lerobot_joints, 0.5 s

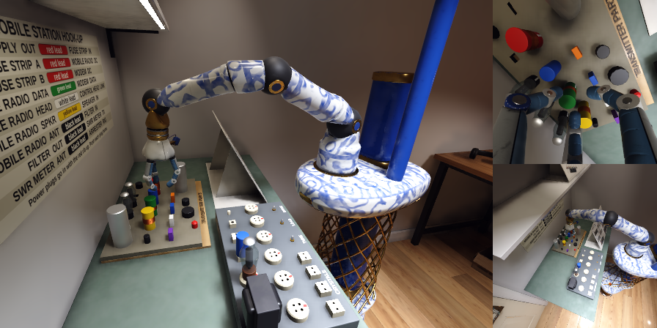R joints -3 58 -38 61 34 67 -134, 659 -163 125, 7 -3 -100, -21 98 -5, 39, tips 0 -28 147, 24 14 147, -24 14 146. Torso joints 577. Base. Camera 756 566 497, -45 -80 -40, -88 48 3
{"j1.pos": -3.3, "j2.pos": 57.9, "j3.pos": -38.5, "j4.pos": 61.0, "j5.pos": 34.5, "j6.pos": 66.7, "j7.pos": -134.2, "grip.pos": 28, "thumb_x.pos": 0.0, "thumb_y.pos": -28.1, "thumb_z.pos": 146.7, "index_x.pos": 23.9, "index_y.pos": 13.8, "index_z.pos": 146.8, "middle_x.pos": -23.6, "middle_y.pos": 13.6, "middle_z.pos": 146.1, "t1.pos": 576.5, "forward.pos": 0.0, "left.pos": 0.0, "turn_left.pos": 0.0}

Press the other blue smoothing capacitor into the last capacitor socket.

{"j1.pos": 7.4, "j2.pos": 67.1, "j3.pos": -35.4, "j4.pos": 43.6, "j5.pos": 34.5, "j6.pos": 72.0, "j7.pos": -137.1, "grip.pos": 28, "thumb_x.pos": 0.0, "thumb_y.pos": -27.3, "thumb_z.pos": 147.0, "index_x.pos": 24.0, "index_y.pos": 13.8, "index_z.pos": 146.9, "middle_x.pos": -23.8, "middle_y.pos": 13.9, "middle_z.pos": 146.2, "t1.pos": 576.6, "forward.pos": 0.0, "left.pos": -0.1, "turn_left.pos": 0.0}
